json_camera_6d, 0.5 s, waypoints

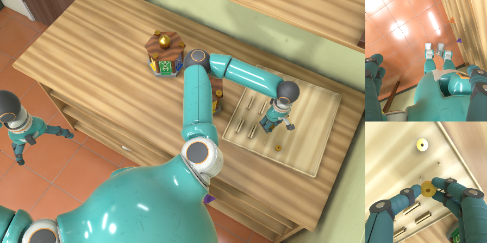R 336 14 1272, 3 45 89, -89 42 -18, 14, tips 0 -15 145, 12 17 146, -12 16 146. L -392 71 966, 3 45 89, 88 -43 19, 126, tips 0 75 145, 12 -74 147, -12 -74 147. Base. Camera 1257, -3 -45 -89
{"right": {"position": [0.336, 0.014, 1.272], "rotation": [0.457, 0.787, -0.414, -0.889, 0.421, -0.180], "gripper": 0.014, "thumb": [0.000, -0.015, 0.145], "index": [0.012, 0.017, 0.146], "middle": [-0.012, 0.016, 0.146]}, "left": {"position": [-0.392, 0.071, 0.966], "rotation": [-0.470, -0.782, 0.409, 0.882, -0.433, 0.186], "gripper": 0.126, "thumb": [0.000, 0.075, 0.145], "index": [0.012, -0.074, 0.147], "middle": [-0.012, -0.074, 0.147]}, "base": [0.000, 0.000, 0.000]}

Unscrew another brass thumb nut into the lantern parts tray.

{"right": {"position": [0.418, 0.102, 1.280], "rotation": [0.453, 0.786, -0.420, -0.891, 0.420, -0.175], "gripper": 0.000, "thumb": [0.000, -0.001, 0.139], "index": [0.012, 0.006, 0.142], "middle": [-0.012, 0.007, 0.143]}, "left": {"position": [-0.393, 0.071, 0.966], "rotation": [-0.469, -0.781, 0.411, 0.882, -0.433, 0.185], "gripper": 0.126, "thumb": [0.000, 0.075, 0.145], "index": [0.012, -0.074, 0.147], "middle": [-0.012, -0.074, 0.147]}, "base": [0.000, 0.000, 0.000]}
